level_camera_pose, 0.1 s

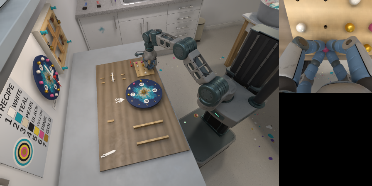R 33 797 914, 0 100 0, 54 0 84, 10, tips 0 -14 157, 15 0 158, 0 15 157, -15 0 158. Base. Camera 839, -5 77 63, 100 6 0
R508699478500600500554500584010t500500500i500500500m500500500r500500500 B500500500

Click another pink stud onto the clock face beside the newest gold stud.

R508697478500600500555500584000t500506497i491500496m500493496r508500496
